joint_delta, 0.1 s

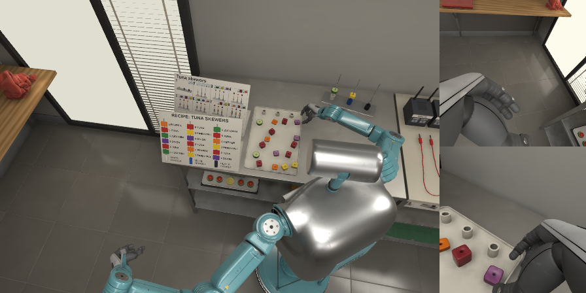R joints 35 55 -38 98 39 -51 71, 563 -323 64, 20 41 -89, 90 -45 0, 27, tips 15 18 124, 15 76 125, 6 43 74. L joints 110 115 -68 70 102 -96 36, 218 684 340, 37 -64 -67, -52 -74 42, 36, tips 15 -21 125, 21 -72 126, 4 -72 125. Torso joints 353. Base. Camera -176 470 1433, 49 -19 -85, -45 -89 -6

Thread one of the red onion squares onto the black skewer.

R514463488457491517480501t500500500i500500500m500500500 L500501500501500500500500t500500500i500500500m501500500
